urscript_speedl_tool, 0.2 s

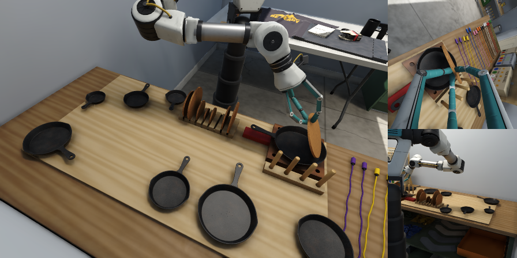R 394 427 454, 61 74 -27, -2 -33 -94, 1, tips 0 -4 199, 9 7 200, -5 2 199. Base. Camera 596, 4 73 68, 100 -6 0

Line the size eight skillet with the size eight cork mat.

speedl(in_tool([0.002, -0.004, 0.022, -0.02, -0.02, -0.20]), a=5)
rq_move(231)
set_thumb([0.000, 0.000, 0.000])
set_index([0.000, 0.000, 0.000])
set_middle([0.000, 0.000, 0.000])
set_base([0.000, 0.000, 0.00])
